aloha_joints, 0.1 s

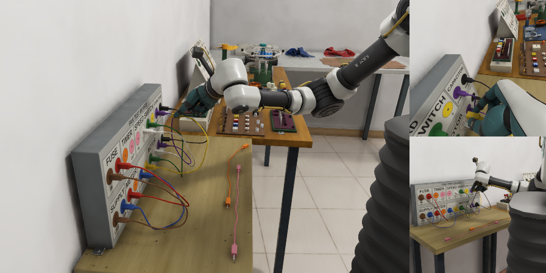R joints 5 41 102 -7 -89 140, 451 -565 186, 69 -24 -68, -46 -87 -16, 1, tips 17 35 124, 16 58 126, 7 44 66, -10 42 58, -22 41 53. Torso joints 396. Base. Camera 752 303 532, -37 -83 -42, -91 41 0
[0.085, 0.707, 1.779, -0.120, -1.547, 2.441, 0.01, 0.017, 0.035, 0.124, 0.016, 0.058, 0.126, 0.007, 0.044, 0.066, -0.010, 0.042, 0.058, -0.022, 0.041, 0.053, 0.396, 0.000, 0.000, 0.000]

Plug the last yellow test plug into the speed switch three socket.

[0.231, 0.622, 1.601, -0.187, -1.536, 2.403, 0.00, 0.018, 0.044, 0.121, 0.018, 0.048, 0.122, 0.007, 0.045, 0.065, -0.010, 0.043, 0.056, -0.022, 0.042, 0.052, 0.396, 0.000, 0.000, 0.000]
